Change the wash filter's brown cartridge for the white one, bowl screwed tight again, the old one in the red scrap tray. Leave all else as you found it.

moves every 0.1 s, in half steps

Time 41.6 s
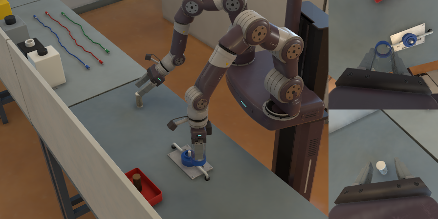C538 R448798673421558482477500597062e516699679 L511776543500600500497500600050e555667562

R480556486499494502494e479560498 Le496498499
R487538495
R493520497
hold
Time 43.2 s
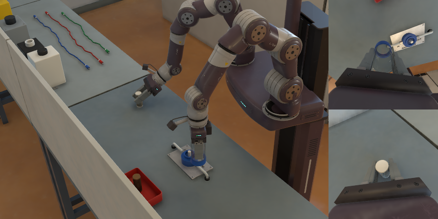C538 R444807671421557479475500597032e512709679 L511776543500600500497500600050e554667562

hold
R502498501500500500493
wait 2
R503476497
R506452491
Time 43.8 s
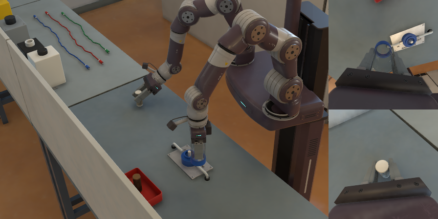C538 R445804671421557479475500597032e513707679 L511776543500600500497500600050e554667562

R508422486
R512404477500498500500
R525410454501490498500
R536430431501480496500
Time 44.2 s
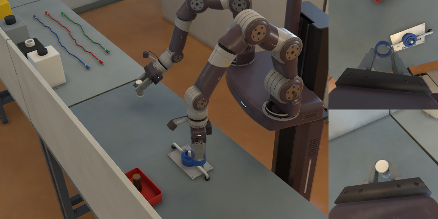C538 R449786664422558477471499596032e521692674 L511776543500600500497500600050e554667562

R546460411502474494500
R555484401502470494500
R559496396502466494500
R559500395501464496500e503484467 Le500502500
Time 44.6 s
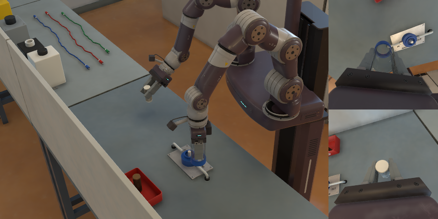C538 R460783643431562463451498587032e527685667 L511776543500600500497500600050e554667562

R559500395500466496500e499488465 Le502502501
R559500396499466497500
R559500396499466497500
R561500395499466497500
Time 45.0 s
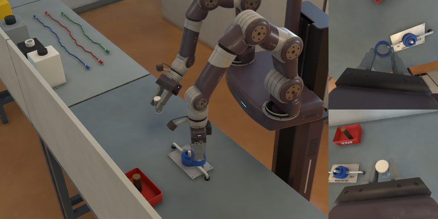C538 R470783624441563450435499576032e529683659 L511776543500600500497500600050e554667562

R561498395498464499500
R561498397497464501500
R560498399496466500500
R562500398496466500500
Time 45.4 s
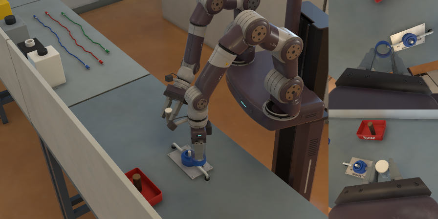C538 R484783600456562435417500556032e531683651 L511776543500600500497500600050e554667562

R562498398496466500500
R560498399495466502500
R559498401493466501500
R558502405493468501500
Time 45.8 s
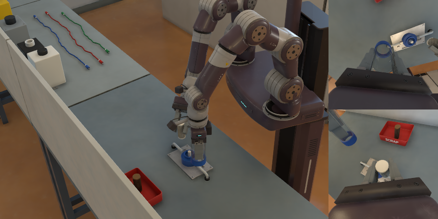C538 R496783578472560425406500535032e533685642 L511776543500600500497500600050e554667562

R546518428495476502500
R531532454495484502500
R517530479
R507522494
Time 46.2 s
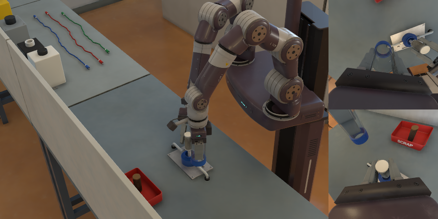C538 R501789569479558421403500526032e532692635 L511776543500600500497500600050e554667562

R504510501
hold
R501500503
hold
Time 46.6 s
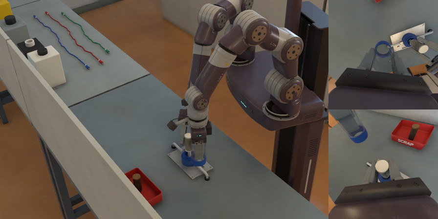C538 R502790569479558421403500526032e531693635 L511776543500600500497500600050e554667562

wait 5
R503498503
hold
hold
hold
R502500501
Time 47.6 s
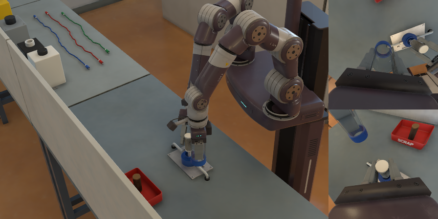C538 R502790570479558421403500526032e531693635 L511776543500600500497500600050e554667562

R502504501
R504510501
R504514501
R501516503
